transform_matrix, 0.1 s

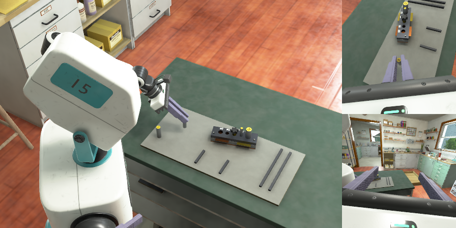R 191 -297 466, 84 54 -7, 53 -84 -8, 128. L 392 433 92, 59 -15 -79, -23 -97 0, 13. Base. Camera 161 -837 1363, 10 71 -70, 98 -19 -5
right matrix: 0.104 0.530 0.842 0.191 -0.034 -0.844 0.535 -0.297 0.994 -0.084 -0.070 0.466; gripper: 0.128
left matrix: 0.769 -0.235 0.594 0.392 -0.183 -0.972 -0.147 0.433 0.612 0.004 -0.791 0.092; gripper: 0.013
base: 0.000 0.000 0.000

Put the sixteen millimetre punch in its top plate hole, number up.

left matrix: 0.757 -0.294 0.584 0.430 -0.230 -0.956 -0.183 0.414 0.612 0.004 -0.791 0.109; gripper: 0.008
